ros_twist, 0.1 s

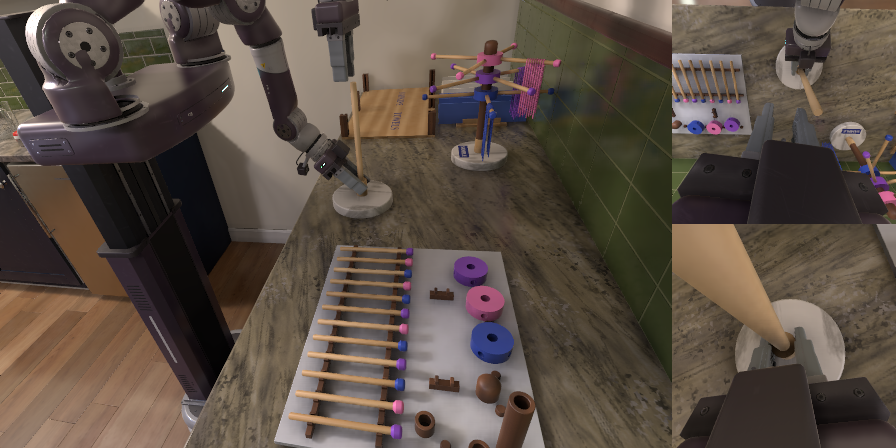R 437 73 53, 70 -6 -71, -9 -100 0, 27. L 425 26 329, 0 0 -100, 23 97 0, 26. Base. Camera 537 -739 508, -18 80 -57, 98 14 -11

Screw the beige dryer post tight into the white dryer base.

right_twist: {linear: {x: 0.000, y: 0.000, z: 0.000}, angular: {x: 0.00, y: 0.00, z: 0.00}}
right_gripper: {position: 0.046}
left_twist: {linear: {x: 0.000, y: 0.000, z: 0.000}, angular: {x: 0.00, y: 0.00, z: 0.00}}
left_gripper: {position: 0.026}
cmd_vel: {linear: {x: 0.000, y: 0.000}, angular: {z: 0.00}}
